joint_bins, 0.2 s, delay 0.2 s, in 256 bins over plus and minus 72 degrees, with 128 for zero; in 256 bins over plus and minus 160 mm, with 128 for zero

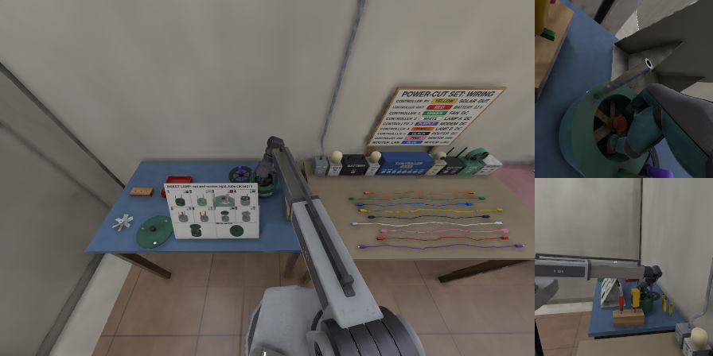R joints -27 81 305 27 -99 -142, 661 391 87, 14 13 -98, -96 26 -11, 21, tips 15 20 122, 15 75 123, 6 37 87, -9 32 78, -18 32 70. Torso joints 717. Base. Camera 29 192 893, 62 17 -77, 27 -96 0

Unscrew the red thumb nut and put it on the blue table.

128 127 99 129 150 161 56 128 128 128 128 128 128 128 128 128 128 128 128 128 128 128 128 128 128 128
